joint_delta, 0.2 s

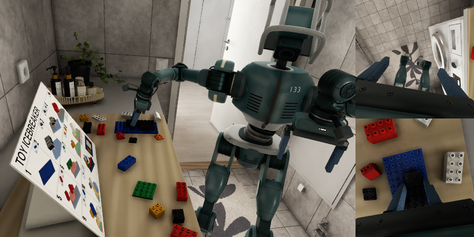R joints 106 137 -102 132 -114 87 57, 172 -554 41, 15 -27 -95, -88 -47 -1, 39. L joints 116 26 -94 94 -66 96 -112, 438 79 223, 0 0 -100, 0 -100 0, 110. Torso joints 375. Base. Camera 1031 -122 562, -86 -23 -45, -31 94 12

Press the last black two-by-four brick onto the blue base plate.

R494481550490541534491537 L499500500500500500500500 B500500500
